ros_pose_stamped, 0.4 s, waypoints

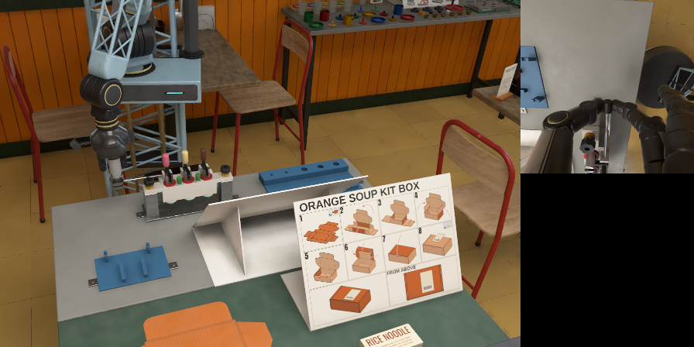R 521 -7 913, 0 3 -100, -97 -24 -1, 8, tips 0 -16 174, 30 95 177, 0 15 177, -30 95 176. Base. Camera 1815 248 1786, -83 10 -55, 9 99 3
pose: {position: {x: 0.5211, y: -0.0074, z: 0.9130}, orientation: {x: -0.787, y: 0.617, z: 0.007, w: 0.010}}
gripper: {position: 0.0076}
thumb: {thumb_x: 0.0000, thumb_y: -0.0161, thumb_z: 0.1745}
index: {index_x: 0.0303, index_y: 0.0948, index_z: 0.1765}
middle: {middle_x: 0.0000, middle_y: 0.0148, middle_z: 0.1770}
ring: {ring_x: -0.0303, ring_y: 0.0948, ring_z: 0.1762}
base: {forward: 0.0000, left: 0.0000, turn_left: 0.000}

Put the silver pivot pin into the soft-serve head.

pose: {position: {x: 0.5180, y: 0.0030, z: 0.9130}, orientation: {x: -0.787, y: 0.616, z: 0.008, w: 0.011}}
gripper: {position: 0.0000}
thumb: {thumb_x: 0.0000, thumb_y: 0.0034, thumb_z: 0.1654}
index: {index_x: 0.0303, index_y: 0.0956, index_z: 0.1760}
middle: {middle_x: 0.0000, middle_y: -0.0169, middle_z: 0.1604}
ring: {ring_x: -0.0303, ring_y: 0.0947, ring_z: 0.1763}
base: {forward: 0.0001, left: 0.0001, turn_left: 0.000}
